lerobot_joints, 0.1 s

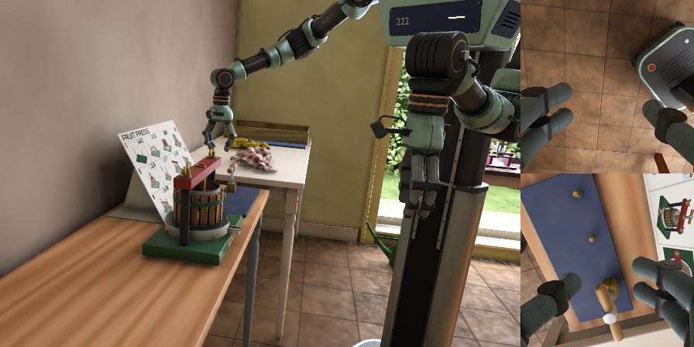R joints -19 63 77 68 -65 47, 322 -611 970, 0 1 -100, 50 -86 0, 41, tips 0 -29 145, 12 28 146, -12 29 147. L joints 7 -6 105 -6 -112 45, 444 211 1040, 0 0 -100, -68 -73 0, 56, tips 0 38 145, 12 -36 147, -12 -36 147. Torso joints 945. Base. Camera 1022 540 1228, -59 -76 -25, -80 60 7
{"right_j1.pos": -19.5, "right_j2.pos": 63.1, "right_j3.pos": 77.5, "right_j4.pos": 68.1, "right_j5.pos": -65.1, "right_j6.pos": 47.3, "right_grip.pos": 32, "right_thumb_x.pos": 0.0, "right_thumb_y.pos": -29.5, "right_thumb_z.pos": 145.1, "right_index_x.pos": 11.5, "right_index_y.pos": 27.9, "right_index_z.pos": 146.3, "right_middle_x.pos": -11.5, "right_middle_y.pos": 28.7, "right_middle_z.pos": 146.6, "left_j1.pos": 7.2, "left_j2.pos": -5.6, "left_j3.pos": 105.4, "left_j4.pos": -6.1, "left_j5.pos": -112.5, "left_j6.pos": 45.5, "left_grip.pos": 45, "left_thumb_x.pos": 0.0, "left_thumb_y.pos": 37.6, "left_thumb_z.pos": 145.1, "left_index_x.pos": 11.5, "left_index_y.pos": -36.0, "left_index_z.pos": 146.7, "left_middle_x.pos": -11.5, "left_middle_y.pos": -35.9, "left_middle_z.pos": 146.7, "t1.pos": 945.0, "forward.pos": 0.0, "left.pos": 0.0, "turn_left.pos": 0.0}

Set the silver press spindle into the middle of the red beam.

{"right_j1.pos": -23.1, "right_j2.pos": 63.6, "right_j3.pos": 71.2, "right_j4.pos": 72.3, "right_j5.pos": -59.7, "right_j6.pos": 33.8, "right_grip.pos": 32, "right_thumb_x.pos": 0.0, "right_thumb_y.pos": -29.2, "right_thumb_z.pos": 145.0, "right_index_x.pos": 11.5, "right_index_y.pos": 28.2, "right_index_z.pos": 146.4, "right_middle_x.pos": -11.5, "right_middle_y.pos": 29.0, "right_middle_z.pos": 146.7, "left_j1.pos": 7.2, "left_j2.pos": -5.6, "left_j3.pos": 105.4, "left_j4.pos": -6.1, "left_j5.pos": -112.5, "left_j6.pos": 45.5, "left_grip.pos": 45, "left_thumb_x.pos": 0.0, "left_thumb_y.pos": 38.0, "left_thumb_z.pos": 145.1, "left_index_x.pos": 11.5, "left_index_y.pos": -36.4, "left_index_z.pos": 146.7, "left_middle_x.pos": -11.5, "left_middle_y.pos": -36.3, "left_middle_z.pos": 146.8, "t1.pos": 945.0, "forward.pos": 0.1, "left.pos": -0.1, "turn_left.pos": 0.0}
